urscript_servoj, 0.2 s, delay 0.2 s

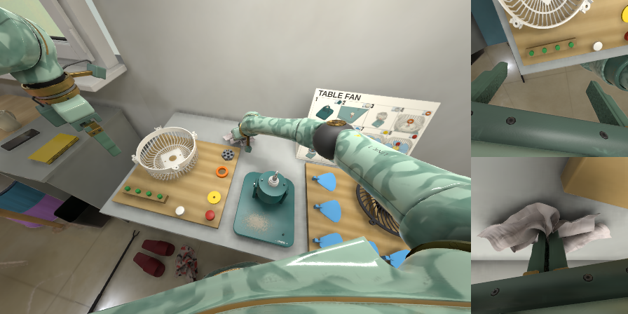R joints 73 17 -94 49 68 -46 55, 684 -165 797, 53 6 -84, -12 99 0, 3. L joints 110 49 -96 101 137 -114 38, 483 250 1079, -1 0 -100, -78 -62 0, 110. Torso joints 339. Base. Camera 138 -16 1367, 59 -14 -79, -22 -98 0
servoj([1.2691, 0.2989, -1.6409, 0.8562, 1.1848, -0.8086, 0.9530]) # right
rq_move(249) # right
servoj([1.9236, 0.8516, -1.6668, 1.7601, 2.3989, -1.9942, 0.6657]) # left
rq_move(0) # left
set_torso([0.339])
set_base([0.000, 0.000, 0.0000])

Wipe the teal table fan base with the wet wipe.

servoj([1.3372, 0.3637, -1.6753, 1.0016, 1.2165, -0.8891, 1.0369]) # right
rq_move(255) # right
servoj([1.9268, 0.8533, -1.6669, 1.7630, 2.4015, -1.9959, 0.6678]) # left
